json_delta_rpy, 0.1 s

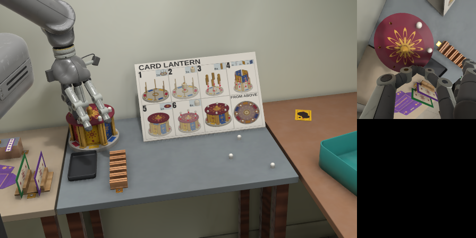R 611 20 123, -5 -5 -100, -71 -70 7, 0, tips 0 -9 174, 30 114 166, 0 9 176, -30 115 165. Camera -506 -407 688, 88 11 -46, 9 -99 -6

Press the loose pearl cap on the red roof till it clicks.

{"arm": {"position": {"x": 0.1, "y": 0.0, "z": 12.0}, "thumb": {"thumb_x": 0.0, "thumb_y": -2.6, "thumb_z": 0.2}, "index": {"index_x": 0.0, "index_y": -0.6, "index_z": 1.1}, "middle": {"middle_x": 0.0, "middle_y": 4.0, "middle_z": 0.5}, "ring": {"ring_x": 0.0, "ring_y": -1.5, "ring_z": 0.4}}}
